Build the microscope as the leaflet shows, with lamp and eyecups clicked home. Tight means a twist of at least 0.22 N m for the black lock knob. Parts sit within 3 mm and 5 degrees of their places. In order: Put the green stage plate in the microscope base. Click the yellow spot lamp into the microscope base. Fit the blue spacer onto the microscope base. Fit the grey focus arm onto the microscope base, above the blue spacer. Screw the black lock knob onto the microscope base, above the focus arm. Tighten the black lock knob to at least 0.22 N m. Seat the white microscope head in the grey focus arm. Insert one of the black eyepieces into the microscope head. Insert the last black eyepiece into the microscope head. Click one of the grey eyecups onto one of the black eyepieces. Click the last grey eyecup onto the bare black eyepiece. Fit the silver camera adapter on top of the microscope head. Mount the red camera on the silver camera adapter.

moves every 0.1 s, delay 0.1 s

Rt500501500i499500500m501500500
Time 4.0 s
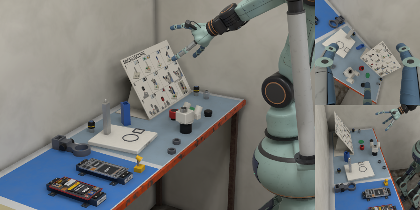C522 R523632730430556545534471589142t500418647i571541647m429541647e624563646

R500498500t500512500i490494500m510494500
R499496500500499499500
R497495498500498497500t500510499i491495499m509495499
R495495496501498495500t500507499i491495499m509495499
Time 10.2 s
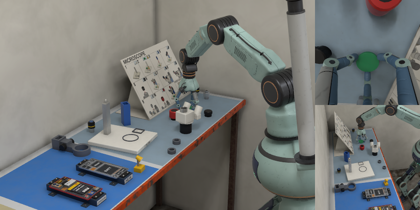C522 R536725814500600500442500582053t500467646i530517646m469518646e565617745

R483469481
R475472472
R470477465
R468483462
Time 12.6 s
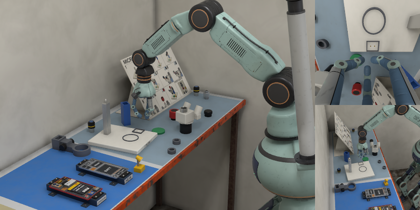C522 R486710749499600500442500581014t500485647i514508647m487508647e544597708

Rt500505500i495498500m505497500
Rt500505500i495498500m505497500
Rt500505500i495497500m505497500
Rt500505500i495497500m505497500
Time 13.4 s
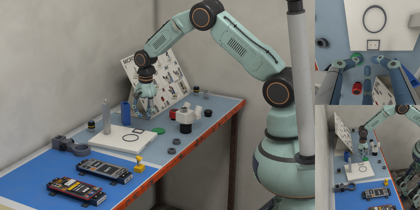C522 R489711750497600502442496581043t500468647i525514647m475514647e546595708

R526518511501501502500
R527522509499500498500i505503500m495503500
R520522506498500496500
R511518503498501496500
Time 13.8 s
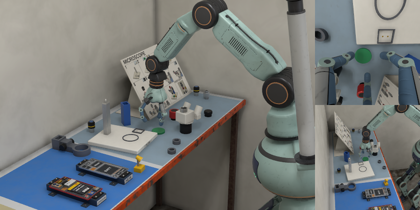C522 R499720754497600501442497582069t500457646i537521647m463521647e547596712

R503511500
R500505500499500499500
hold
R500501500
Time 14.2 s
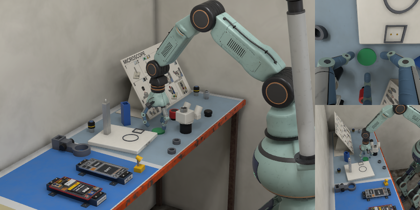C522 R500723754500600500443500582069t500457646i537521647m463521647e546598713

hold
hold
hold
R501507500
R501513499
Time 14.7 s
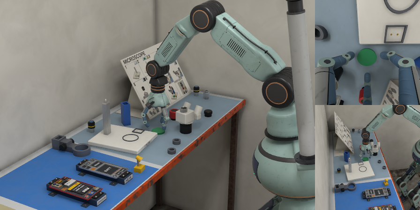C522 R500723754500600500443500582069t500457646i537521647m463521647e546599714

R501515499500500499500
R500513500
R500509500
hold
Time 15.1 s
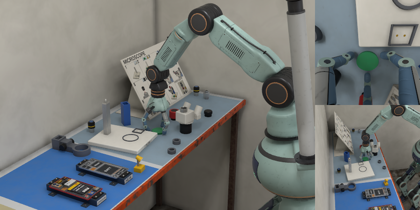C522 R501729754501600500443501582069t500457646i537521646m463521647e544602715

hold
R500501500t500505500i496498500m504498500
hold
Rt500505500i496498500m505498500
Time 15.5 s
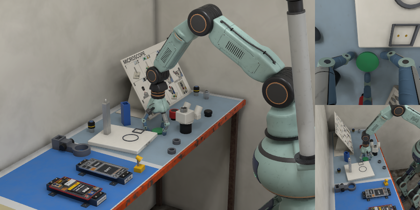C522 R501729754500600500443500582064t500461646i535520647m464520647e544602715

R500500499t500505500i496498500m505498500
Rt500505500i496498500m504498500
Rt500505500i496497500m504497500
Rt500505500i496497500m504497500
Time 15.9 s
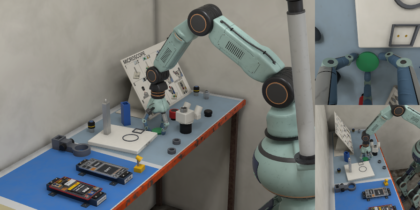C522 R501729754501600500443500582056t500465646i531518647m468519647e544602715

Rt500499500i499499500m500499500
R500501500t500503499i496498499m505497499
Rt500507498i492495497m509495497
hold
hold
Rm508495498
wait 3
R500494500
R499488501
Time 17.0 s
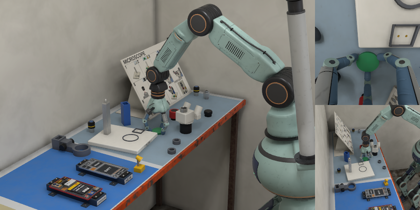C522 R501729754501600500443501582053t500467646i530517646m469518646e544601714

R496482502
R491478500501499501500
R481476492
R474478482
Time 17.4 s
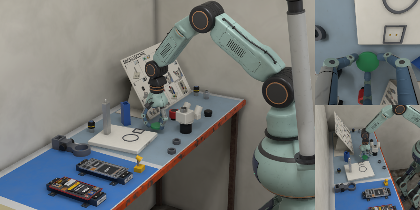C522 R498721754500600501442499581053t500467646i530517646m469518646e546598711

R469483473
R467489467499500500500
R467496463
R469501463t500507498m507494498
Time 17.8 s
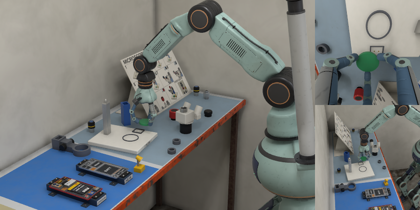C522 R484714741500600500442500581053t500467646i530517646m469518646e541598704

R474505468500499500500
R480509474
R489511485499500500500
R495509494
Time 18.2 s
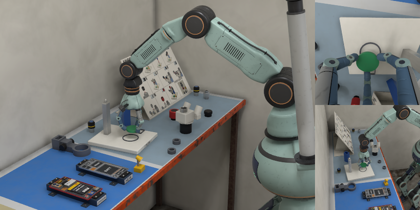C522 R473717728500600501441500581053t500467646i529517646m469517646e536602699

R498507498
R499503499
R500501499
hold
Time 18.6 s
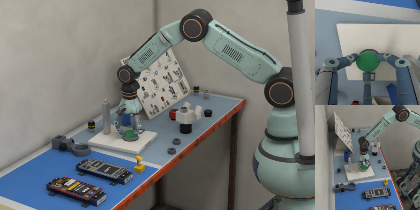C522 R472719727500600500441500581053t500467646i529517646m469517646e535603699

hold
hold
R500501501
R499503503
R499504504
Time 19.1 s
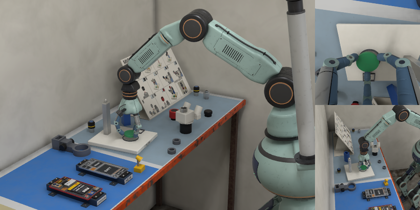C522 R472720728500600500441500581053t500467646i529517646m469517646e535604699

R499504503
R499504503
R499505502
R500505501
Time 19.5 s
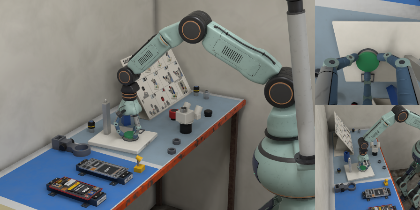C522 R472722729500600500441500581053t500467646i529517646m469517646e534606700

R500505500
R500505500
hold
hold
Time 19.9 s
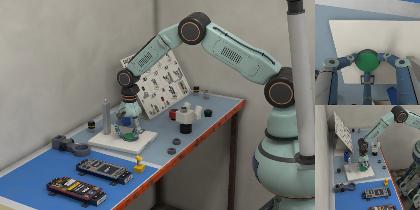C522 R472724729500600500441500581052t500467646i529517646m469517646e534607701

Rt500505499i495497499m506496499
Rt500502500i498499500m502499500
Rt500499500i501501500m499501500
Rt500497500i503502500m497502500
Rt500495500i504502500m496502500
